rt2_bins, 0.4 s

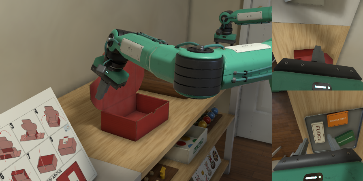R 485 -723 95, 1 0 -100, 100 -1 1, 64. L 628 377 203, 43 -6 -90, 89 -12 43, 0. Base. Camera 19 1403 664, 40 -85 -35, -90 -43 2

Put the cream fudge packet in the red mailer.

0 127 123 122 127 129 122 108 128 128 128 128 128 128 255 128 128 128
